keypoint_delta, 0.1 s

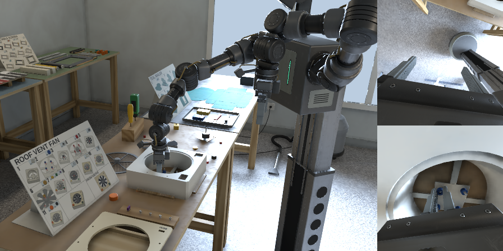R -104 845 1505, 0 100 0, -3 0 100, 14. L 248 422 1156, 0 100 0, 28 0 96, 110. Base. Camera 878, 1 38 93, 100 -3 0

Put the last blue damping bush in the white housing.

R500505500499500514500500486 B500500500
